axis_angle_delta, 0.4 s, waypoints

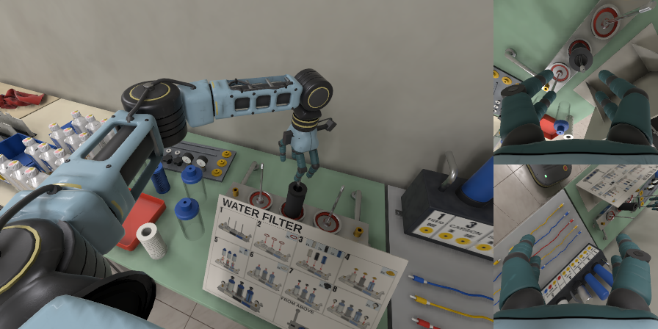R 375 -438 1253, 12 47 -88, 34 81 48, 112, tips 19 -66 131, 19 66 131, -19 66 131, -19 -66 131. L 564 183 1073, 1 0 -100, -58 -82 0, 63, tips 19 40 131, 19 -39 131, -19 -40 131, -19 40 131. Base. Head 34 45. Camera 121 43 1516, 59 40 -70, 56 -83 0

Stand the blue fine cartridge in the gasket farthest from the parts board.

right position: 0.0 0.2 0.1; rotation: -0.97 -0.22 -0.12 0.1; middle: 0.0 0.0 0.0; ring: 0.0 0.0 0.0
left position: -5.1 15.8 0.3; rotation: 0.02 0.03 -1.00 14.0; gripper: 6.3; thumb: 0.0 0.0 0.0; index: 0.0 0.0 0.0; middle: 0.0 0.0 0.0; ring: 0.0 0.0 0.0
base: 0.0 0.0 0.0
head: -0.1 0.0
